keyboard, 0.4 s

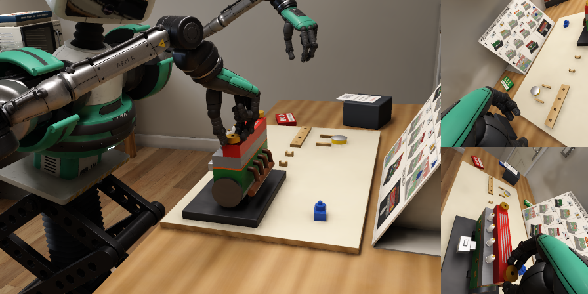R 6 277 840, 2 100 -2, 77 0 63, 25, tips 15 27 125, 24 67 125, 6 67 126, -10 40 66, -22 39 59. L 210 235 1395, 1 100 0, -62 0 78, 35, tips 16 -22 124, 23 -72 125, 6 -72 125, -9 -40 66, -21 -39 60. Base. Camera 1256, -2 34 94, 100 6 0

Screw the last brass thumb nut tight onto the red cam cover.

R> e5 x19 thumb 1 6 -1 index 0 -3 0 middle 0 -3 -1 L> x1
